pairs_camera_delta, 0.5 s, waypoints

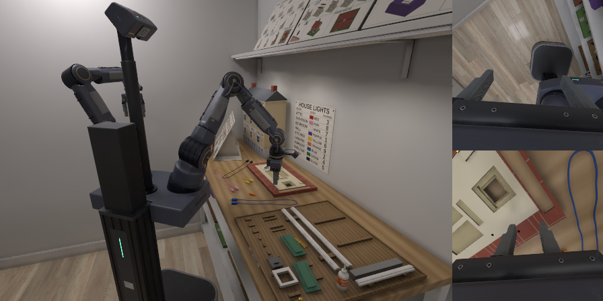R 245 144 1200, 5 93 37, -30 37 -88, 37. L -525 -205 1407, 3 95 32, 94 8 -34, 110. Base. Camera 1471, -3 -95 -32

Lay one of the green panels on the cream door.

R: position x=-10 y=+63 z=-190 rotation rx=+3.0 ry=+23.7 rz=+7.3 | L: position x=+0 y=+0 z=+0 rotation rx=+0.1 ry=+0.0 rz=+0.0 | base forward=+0 left=+0 turn_left=+0.0
